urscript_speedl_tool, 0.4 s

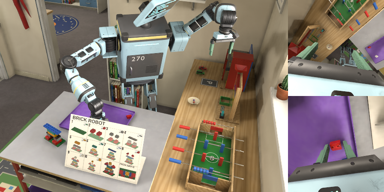R -264 1153 1202, 0 100 1, -45 1 -89, 45. L 463 663 1365, 0 100 0, -97 0 -24, 110. Base. Camera 1175, 1 59 81, 100 -3 0

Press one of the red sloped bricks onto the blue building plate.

speedl(in_tool([0.000, 0.000, 0.000, 0.00, 0.00, 0.00]), a=5) # right
rq_move(244) # right
speedl(in_tool([0.000, 0.000, 0.000, 0.00, 0.00, 0.00]), a=5) # left
rq_move(0) # left
set_base([0.000, 0.000, 0.000])
